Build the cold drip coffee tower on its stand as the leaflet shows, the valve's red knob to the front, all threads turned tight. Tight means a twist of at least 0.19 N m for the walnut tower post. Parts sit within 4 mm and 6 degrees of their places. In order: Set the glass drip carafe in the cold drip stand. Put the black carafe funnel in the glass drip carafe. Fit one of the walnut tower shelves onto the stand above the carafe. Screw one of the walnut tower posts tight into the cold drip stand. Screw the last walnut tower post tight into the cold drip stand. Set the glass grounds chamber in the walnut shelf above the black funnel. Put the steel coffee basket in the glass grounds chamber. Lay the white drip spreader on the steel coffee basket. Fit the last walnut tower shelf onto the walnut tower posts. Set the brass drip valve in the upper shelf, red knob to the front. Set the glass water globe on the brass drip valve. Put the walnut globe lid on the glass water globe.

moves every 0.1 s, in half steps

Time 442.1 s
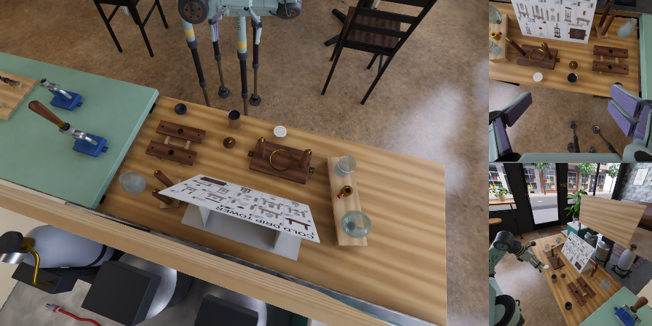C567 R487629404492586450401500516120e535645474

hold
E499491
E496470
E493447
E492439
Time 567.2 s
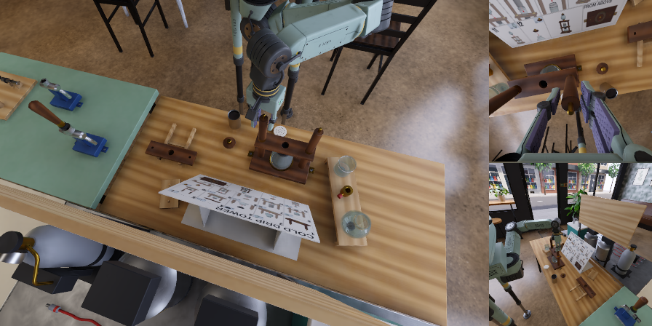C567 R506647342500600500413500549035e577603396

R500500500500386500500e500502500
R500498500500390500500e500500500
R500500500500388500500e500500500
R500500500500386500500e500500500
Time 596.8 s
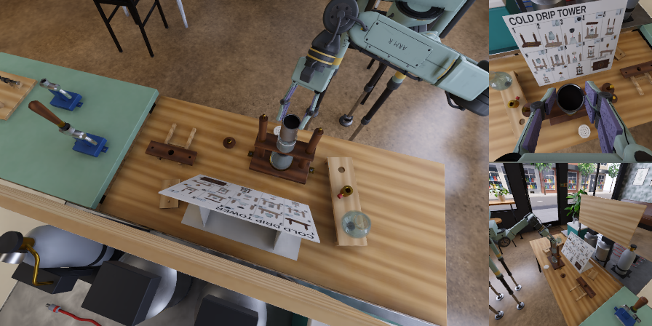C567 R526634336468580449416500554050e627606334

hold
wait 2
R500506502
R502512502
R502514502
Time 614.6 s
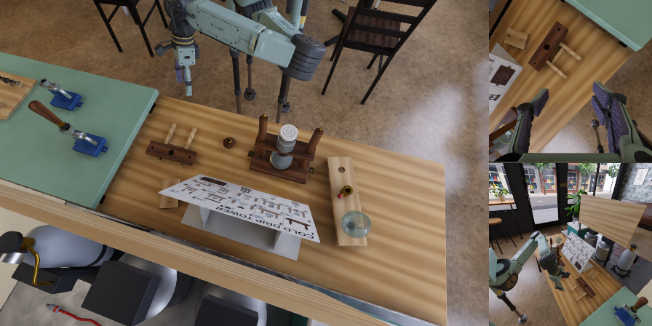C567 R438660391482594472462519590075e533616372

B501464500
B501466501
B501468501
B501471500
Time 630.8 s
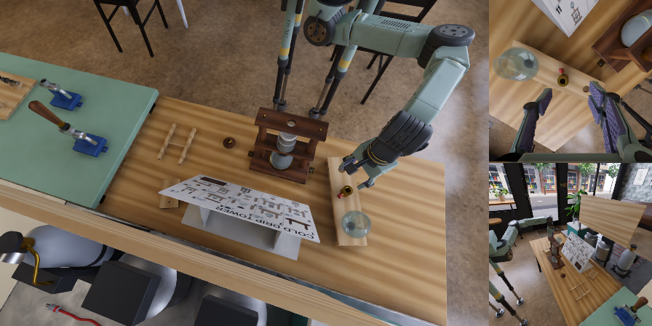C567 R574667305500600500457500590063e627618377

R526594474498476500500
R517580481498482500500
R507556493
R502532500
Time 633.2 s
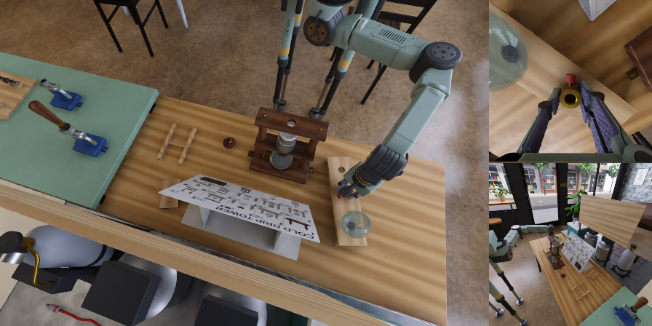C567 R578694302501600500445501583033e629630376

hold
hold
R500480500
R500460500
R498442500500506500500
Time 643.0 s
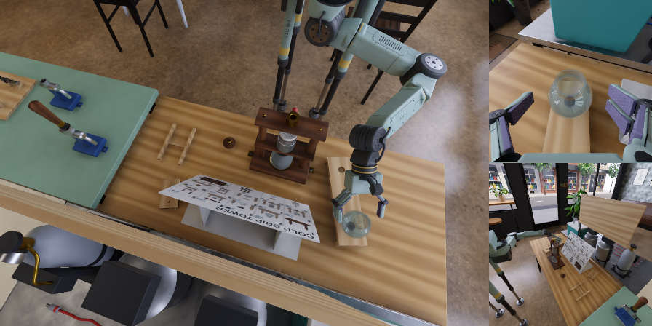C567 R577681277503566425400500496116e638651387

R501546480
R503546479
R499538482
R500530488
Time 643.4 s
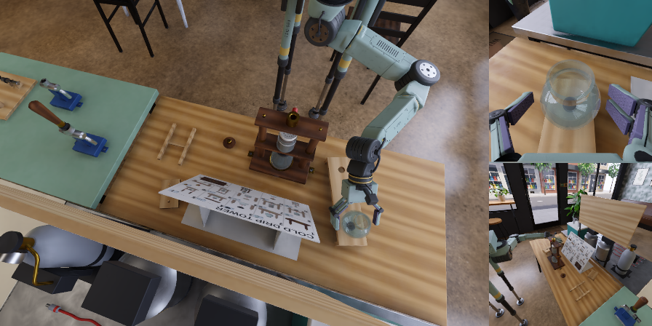C567 R577690273503566425400500496116e636656386

R501516494
R502506498
hold
R500500500500500500462
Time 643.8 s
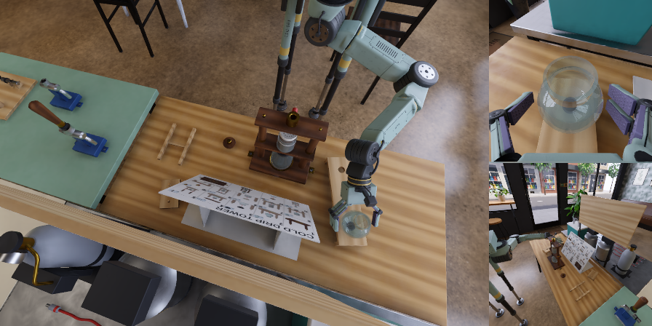C567 R577691272503566425400500496116e635657386

hold
hold
hold
hold
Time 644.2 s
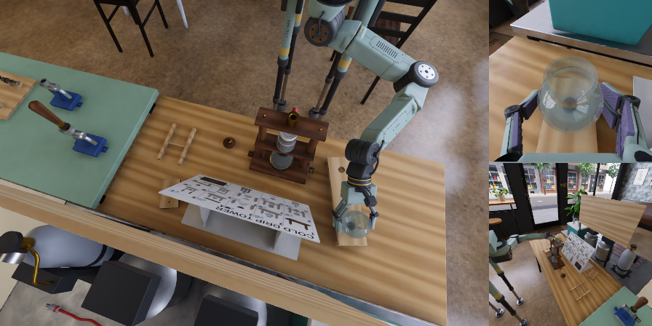C567 R577691272503566425400500496090e635657386

hold
hold
hold
hold
hold
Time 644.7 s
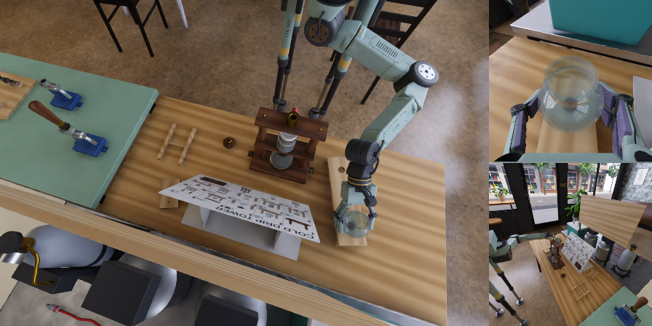C567 R577691272503566425400500496086e635657386

R500478500500500500490
R498456500e503468495
R498438500
R496432503500502500500
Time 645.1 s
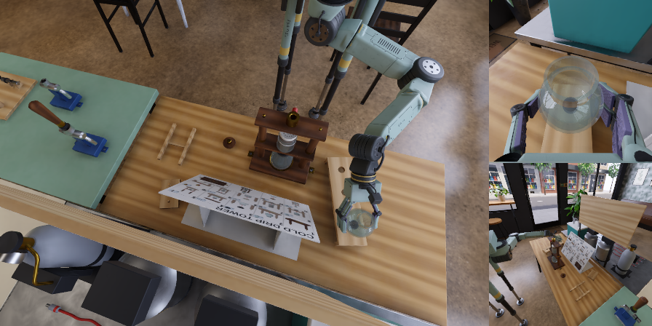C567 R577683272503566425400500496086e636652385

R485420504500504500500
R471404509500506500500
R454398515500508500500
R445402521500510500500
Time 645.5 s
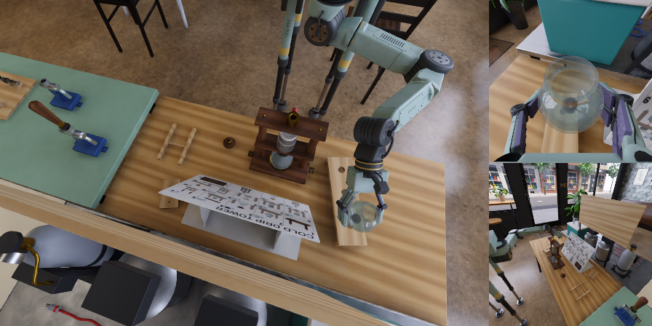C567 R570663275499566425400500501086e635642382

R435406525500510500500
R434412529500510500500
R430416533500510500500
R429418538500510500500e477444481
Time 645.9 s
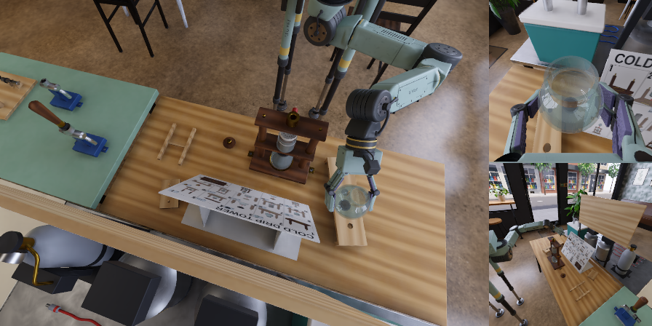C567 R558647280495566425400500507086e631632378

R428420544500510500500
R431424550500510500500
R434426557500510500500
R437430563500510500500
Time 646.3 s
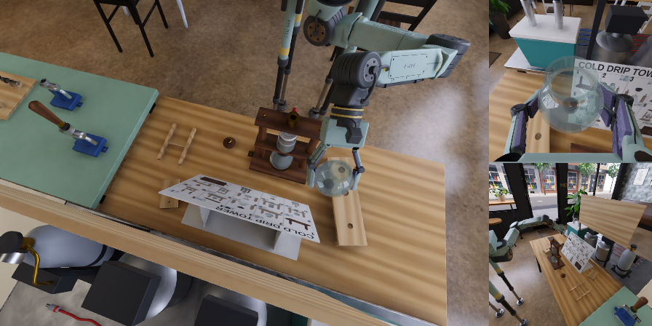C567 R542630292489566426401500515086e626621375

R441430572500510500500
R446434578500512500500
R453440585500512500500
R460444591500510502500
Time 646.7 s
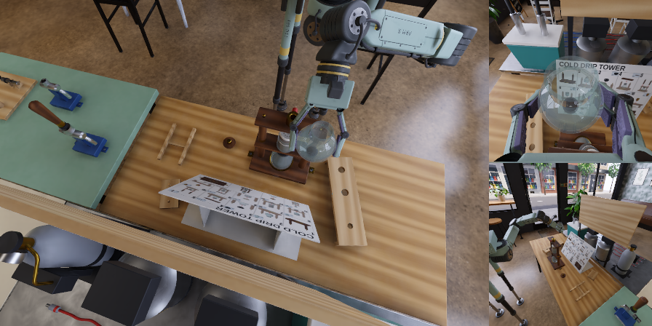C567 R533618306484566426402500522086e623612375

R467452596500508502500
R472460602502508500500
R480480600502508500500
R487498593502508500500
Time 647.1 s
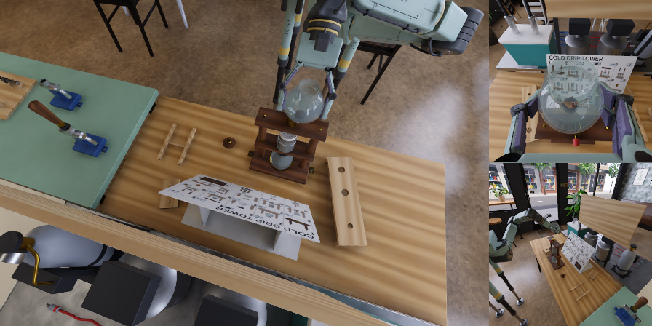C567 R526610329478566428404500528086e622605378

R492518564
R497528529
R499524508502502500500
R500512502500502500500
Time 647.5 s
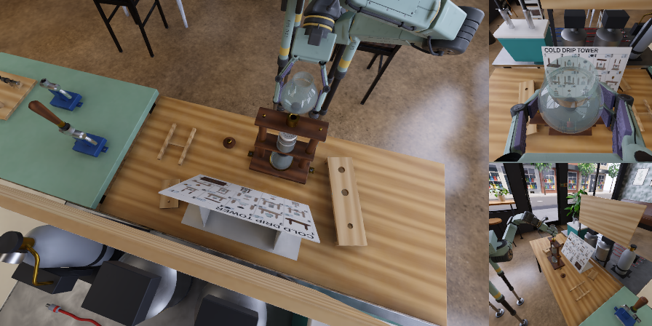C567 R525614335477566428405500530086e624606379

hold
hold
hold
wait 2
R500512498
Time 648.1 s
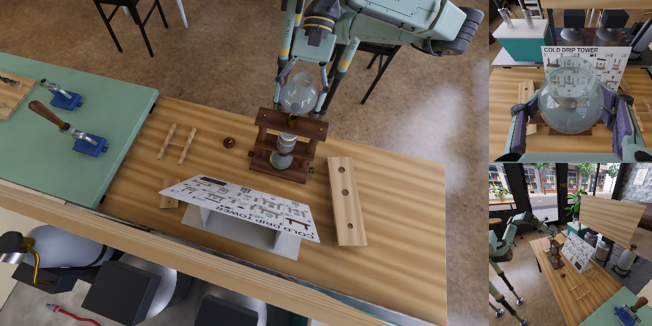C567 R525615335477566428405500530086e624606379

R500524498
R500526498
R502518500
R500514500
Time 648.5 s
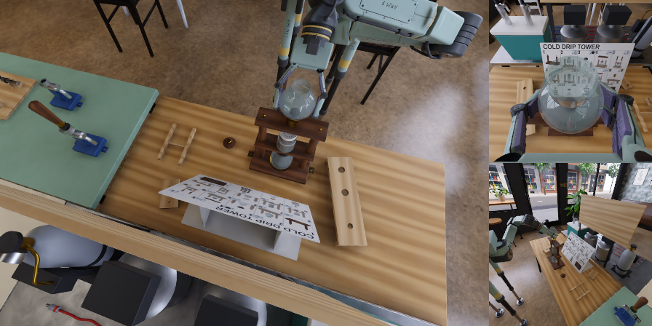C567 R525620335477566428405500530086e625608379

R500512500
R500512500
R500514500
R500516500
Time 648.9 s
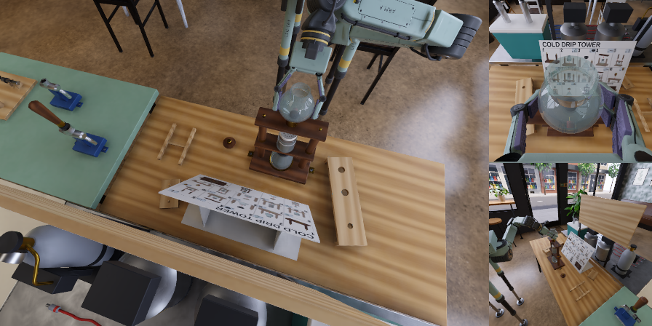C567 R525623335477566428405500530086e625610379

R500516500
hold
R500502502502500500500
hold
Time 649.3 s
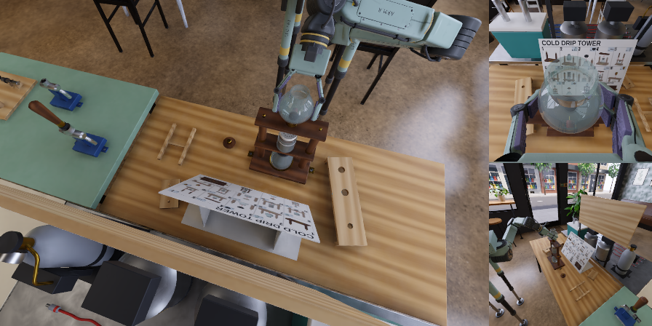C567 R525624335477566428405500530086e626611379

hold
hold
R500504500500500500518
hold
hold
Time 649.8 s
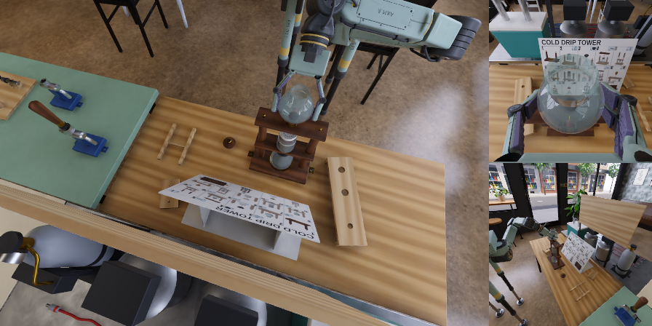C567 R525624335477566428405500531094e626611378

hold
hold
hold
R503490506
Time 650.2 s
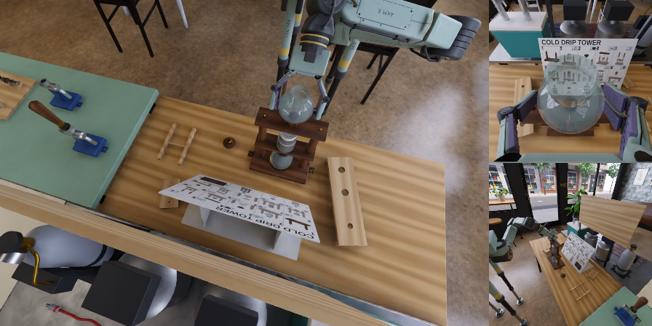C567 R525624335477566428405500531104e626611378

R507474517
R508460527
R509456529
R506456538502502500495
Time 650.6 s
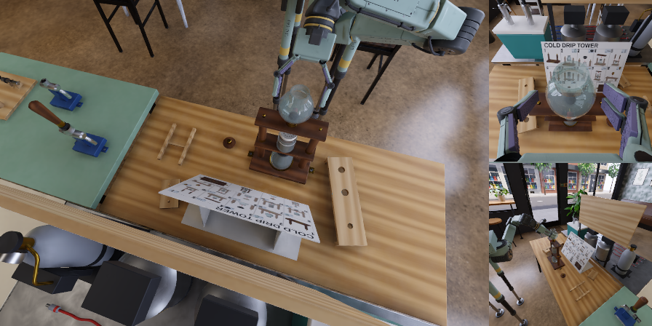C567 R527616340477566428405500531104e626608380

R502458550504504497500
R486468567503508495481
R465488583505514495500
R443514584507518495477e458466480
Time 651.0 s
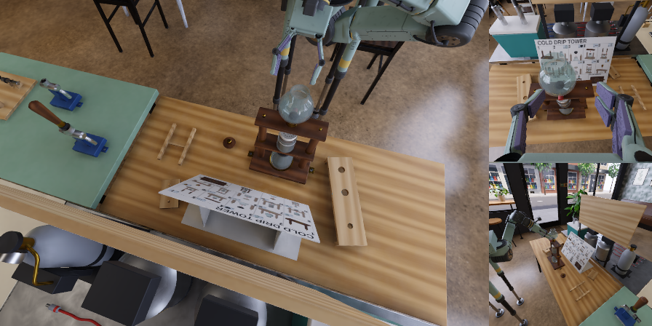C567 R523611355473569432407501538082e623601381

R426538567507518495500e446470468
R416558544507520495479e436480456
R411572526507520495500e425506433
R415578514507522495480e426524431
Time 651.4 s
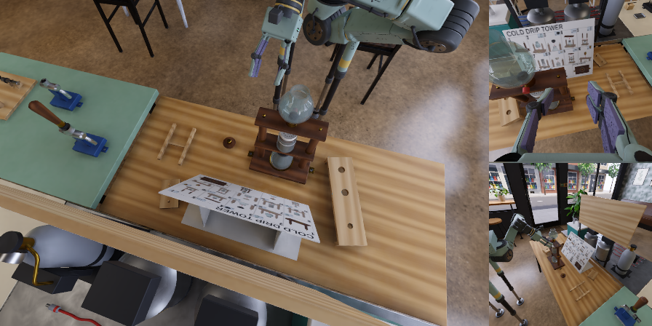C567 R506624363468573440413503550056e611597373

R417584503507524495500e431534436
R424586494507524495500e437556435
R429592487508524497500e444572438
R434598482506524497500
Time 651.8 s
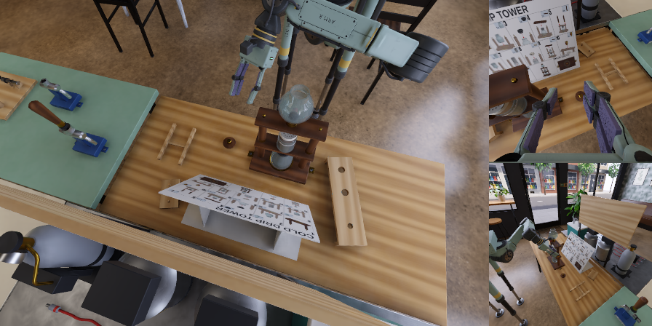C567 R490642362461577449423503563046e597607359

R444602481506524497500
R452602479506522499500
R452604475506522499500
R458606480504522499500
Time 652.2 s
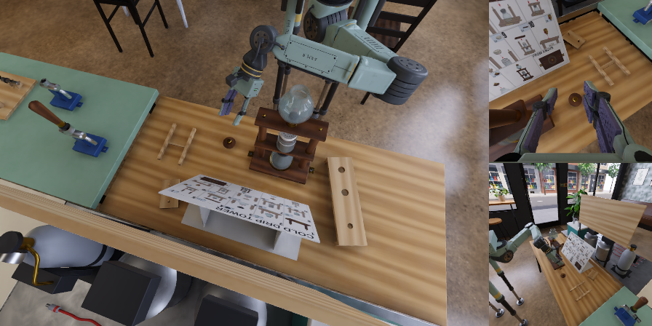C567 R481660358456579458432502573046e592619353

R472608492504522499500
R489606508504520499500
R505602521502518500500
R508588523502514500500
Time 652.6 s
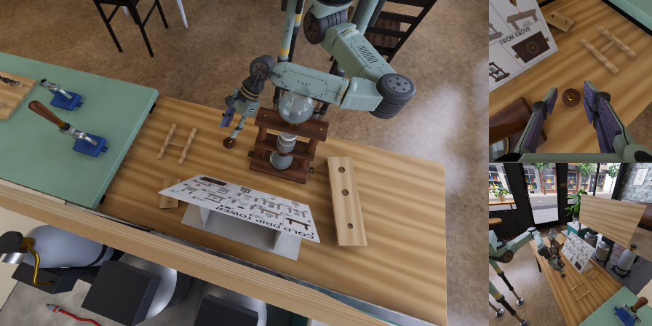C567 R478684360451581467444501583046e593633351

R502560510
R496536499
R495518497
R498506498500502500500
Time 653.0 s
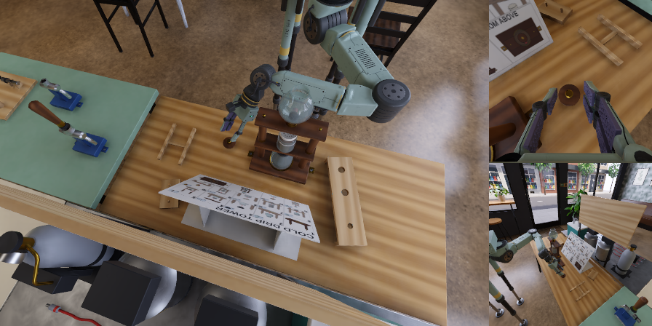C567 R477691360451581468446500584046e593638351

hold
R500500500
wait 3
R497520494
R492540489
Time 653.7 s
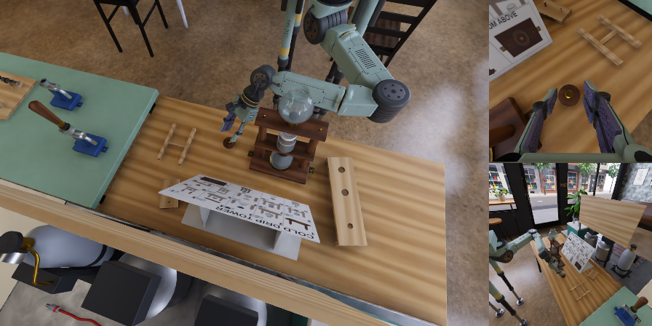C567 R477692360451581468447500585046e593639351

R488544488
R489536492
R495520495
hold
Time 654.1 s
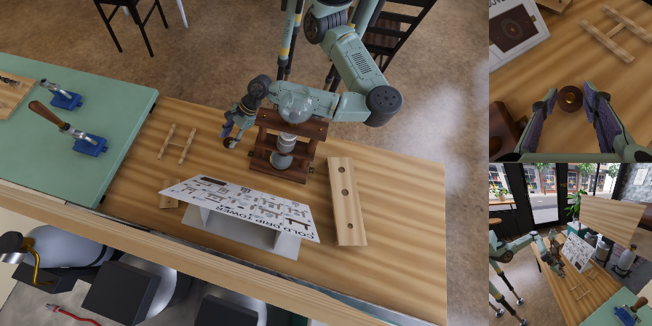C567 R475700358451581469447500585046e592644351

R500500500
R500500500500498502463
R500500500
R500500500500500500500
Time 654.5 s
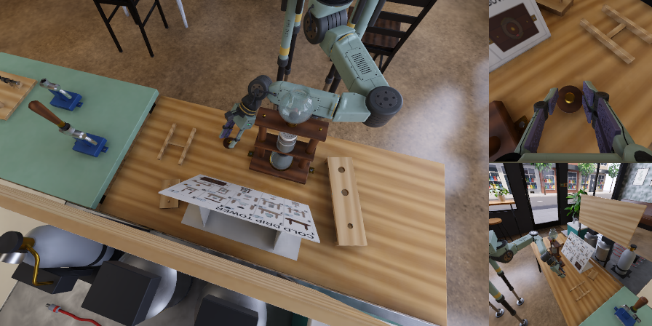C567 R475700358450581468446500584039e592645351

hold
hold
hold
hold
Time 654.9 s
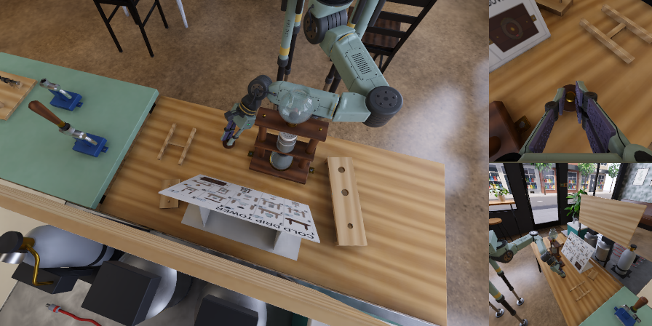C567 R475700358450581468446500584017e592644351

hold
hold
hold
R500480500
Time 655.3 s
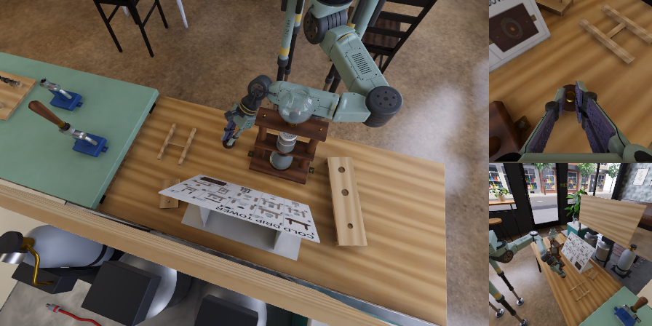C567 R475700358450581468446500584016e592644351

R500458500
R502442500
R502434502500498500500
R506418501500494500500
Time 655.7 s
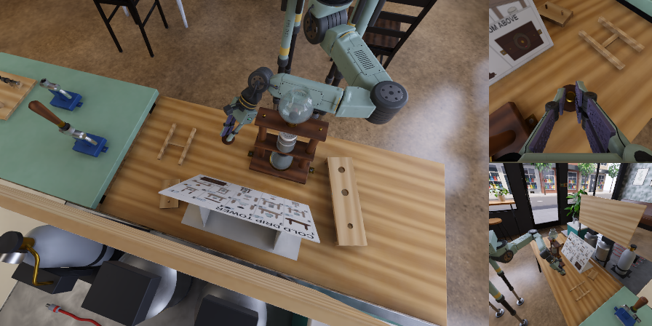C567 R475689358450581468446500584016e592638351

R512402502500490500500
R521392503500488500500
R527390506500488500500e514432514
R531390505500486500500
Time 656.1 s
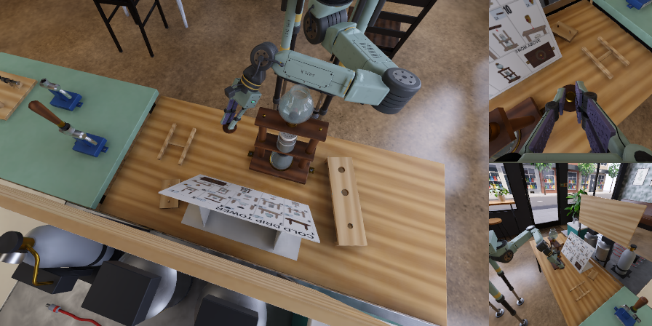C567 R480668359453581464440500580016e594626352

R533392505500486500500
R537394502502486500500
R539394502502486500500
R542394499500484500500
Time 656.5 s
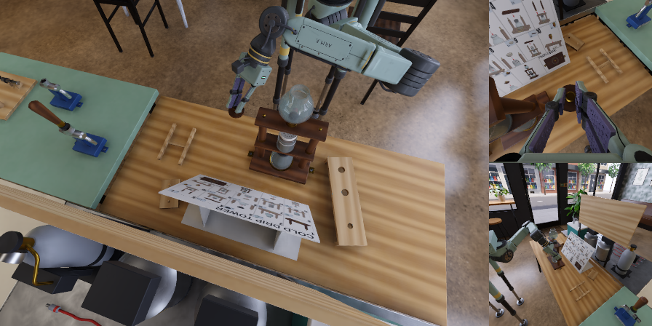C567 R487646359457581460432500573016e598614357

R542394499500484500500
R544396497500484500500
R547394492500486500500
R551398488500486500500
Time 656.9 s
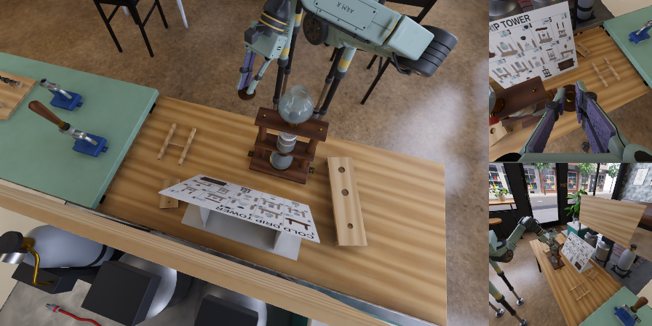C567 R497624359461581456425500566016e602605363

R552398484500484500500e514466526
R553402477500484500500
R556404469500484500500
R560410460500486498500
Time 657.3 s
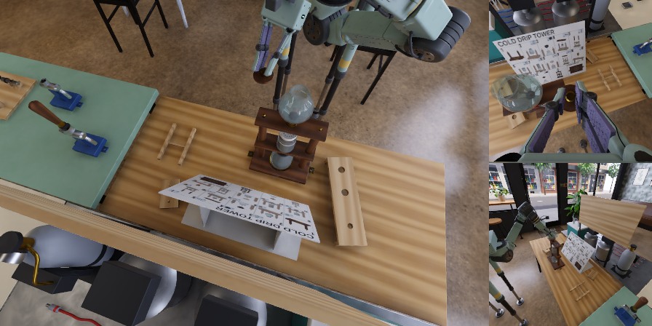C567 R508604355465581452418499558016e606598369

R563416453500486498500
R566430441498486500500
R562450433498486500500
R553484437498488500500
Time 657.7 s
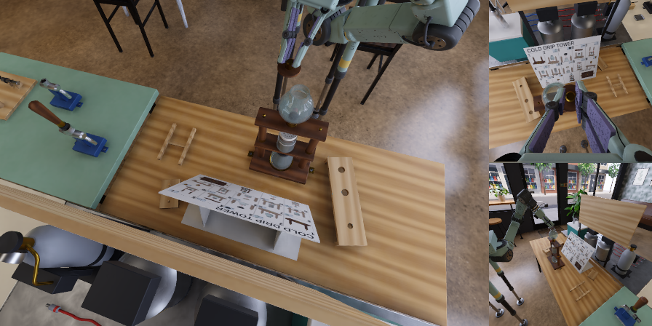C567 R521589344470581449413499550016e610595373

R538518449500492500500e520528497
R522532470
R508530489500498500500
R500518500
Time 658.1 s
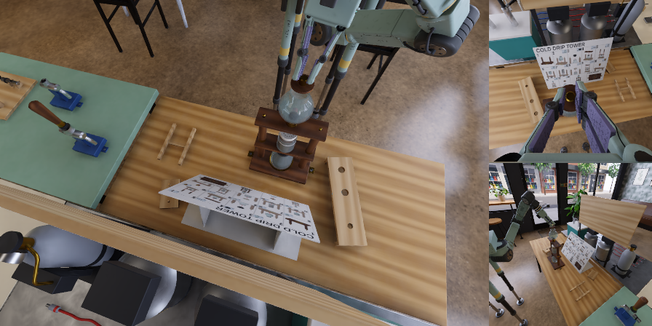C567 R526593337472581448412499547016e613600373

hold
R500504500
hold
hold
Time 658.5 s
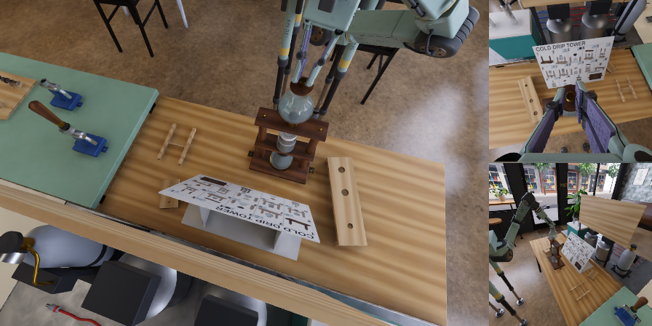C567 R526595337472581448411499546016e614601373

hold
hold
R500504500500500498500
R500510498
R500512498498500498500
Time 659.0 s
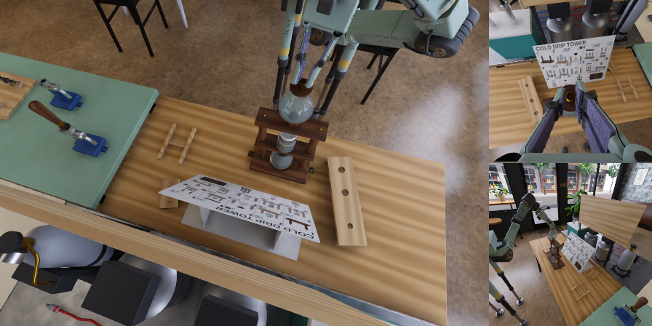C567 R526596337473581448411500546016e614601373

R500512500
R500512500
R500512500
hold
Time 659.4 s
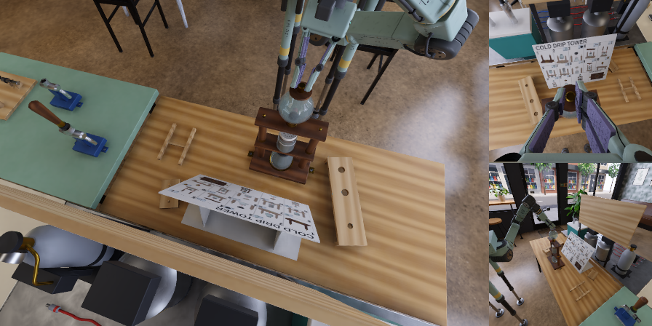C567 R526599337473581447411501546016e615603373

hold
hold
hold
hold
R500500500500500500517
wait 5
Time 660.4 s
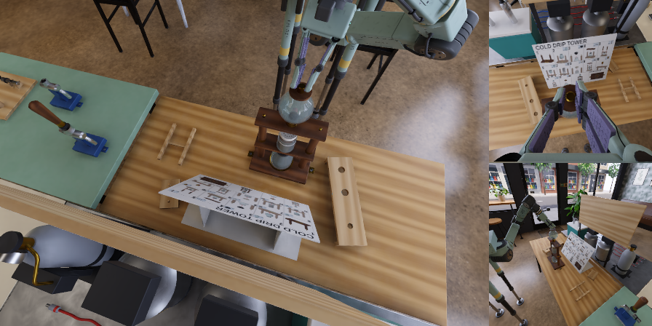C567 R526599337473581447411501546019e615603373

hold
hold
hold
hold
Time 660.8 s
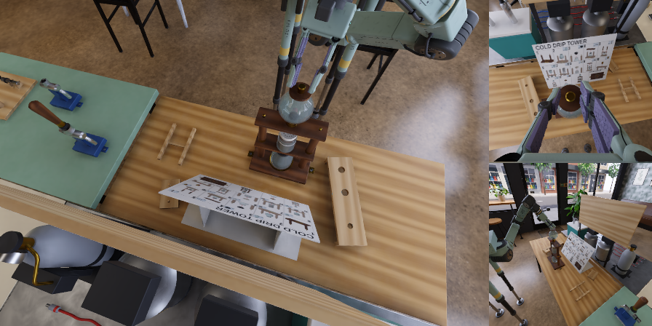C567 R526599337473581447411501546034e615603373

R501492504
R506476511
R509462519
R509454521
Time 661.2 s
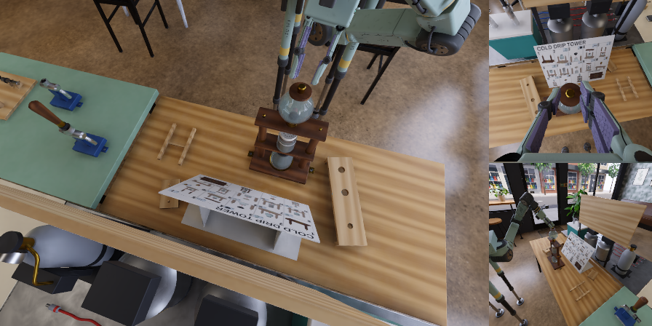C567 R527593339473581447411501546034e615600374

R510446525
R509438529
R509440529e484466513
R506452523
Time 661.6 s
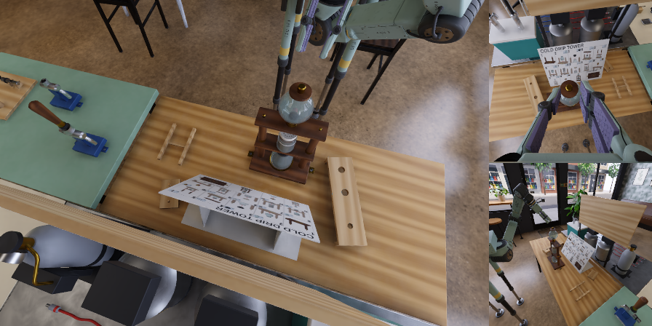C567 R529583344473581447411501546034e612593377

R503470516
hold
hold
hold
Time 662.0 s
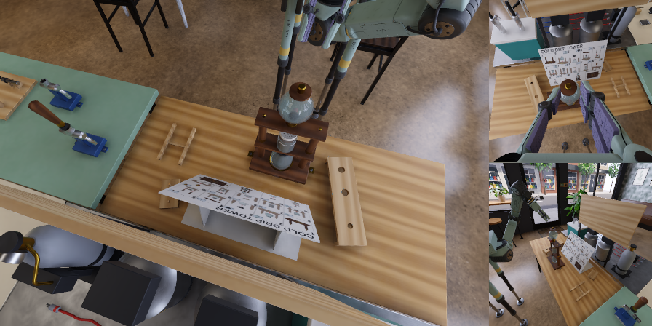C567 R529579346473581447411501546034e611591378

hold
hold
hold
hold
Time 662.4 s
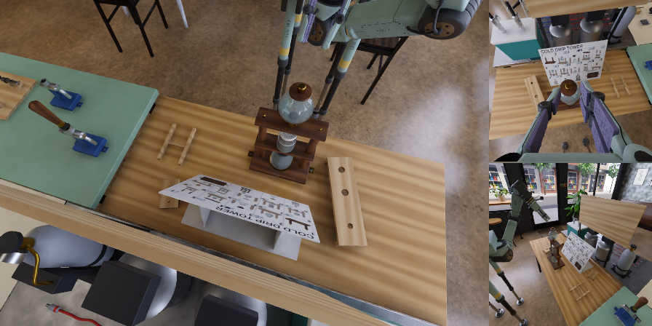C567 R529579346473581447411501546034e611591378

hold
hold
hold
hold
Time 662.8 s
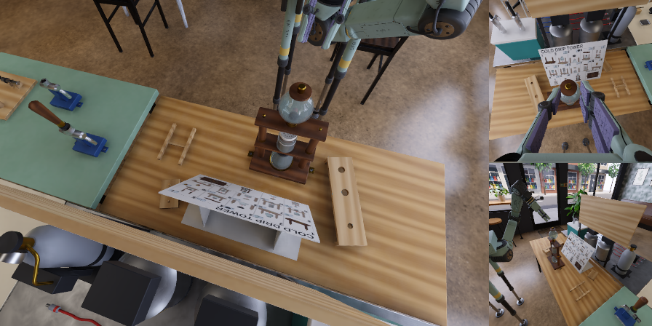C567 R529579346473581447411501546034e611591378

done
